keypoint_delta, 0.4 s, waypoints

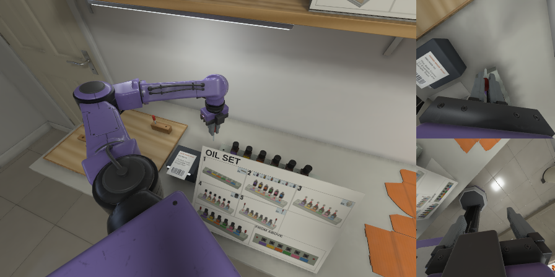R 375 297 -144, 0 100 0, 60 0 -80, 94. L 23 541 496, 0 100 1, 86 0 51, 12. Base. Head 53 50. Camera 1539, 0 77 64, 100 0 0

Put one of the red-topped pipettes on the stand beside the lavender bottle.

R500500500500500500500500500 L546525476493500501506500499 B500500500 E500500
